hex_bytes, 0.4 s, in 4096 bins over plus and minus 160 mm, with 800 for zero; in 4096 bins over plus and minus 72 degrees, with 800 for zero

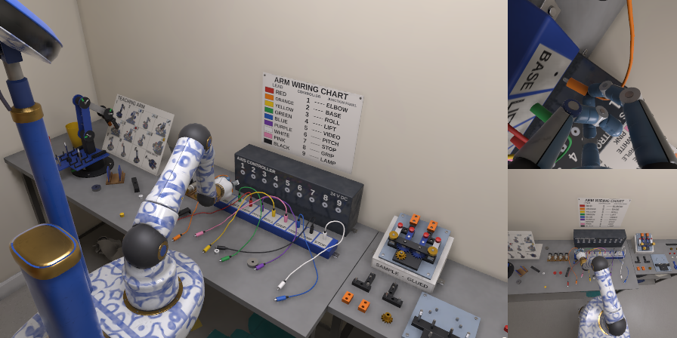R -90 946 1396, 28 38 88, 11 -93 36, 14, tips 0 28 101, 8 -2 142, -8 -1 142. Base. Camera 1841, 0 53 85, 100 -1 0

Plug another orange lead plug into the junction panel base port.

82D7C1791800800800E5F800800800800800800800800800800800800
